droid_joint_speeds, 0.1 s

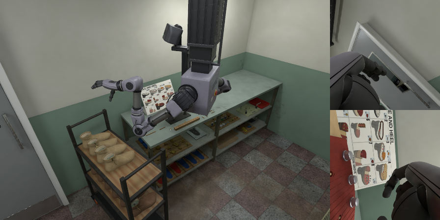R joints -38 46 106 -41 -55 56, 323 -588 238, 5 -76 -65, 96 -13 23, 17, tips 16 24 109, 23 69 110, 5 43 74, -11 40 66, -27 38 59. L joints 44 12 138 1 -105 0, 513 339 673, 63 20 -75, -77 -1 -64, 96, tips 15 12 123, 26 -105 124, 5 -106 125, -16 -106 122, -40 -102 103. Torso joints 658. Base. Camera -308 1156 1232, 38 -75 -54, -90 -43 -3

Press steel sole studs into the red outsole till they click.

[-0.07, 0.19, 0.24, 0.32, -0.48, 0.58, 0.68, 0.000, -0.042, 0.020, 0.002, 0.036, 0.020, 0.000, 0.000, 0.000, 0.000, 0.000, 0.000, 0.000, 0.000, 0.000, 0.00, 0.00, 0.00, 0.00, 0.00, 0.00, 0.00, 0.000, 0.000, 0.000, 0.000, 0.000, 0.000, 0.000, 0.000, 0.000, 0.000, 0.000, 0.000, 0.000, 0.000, 0.000, 0.000, 0.000, 0.000, 0.00]
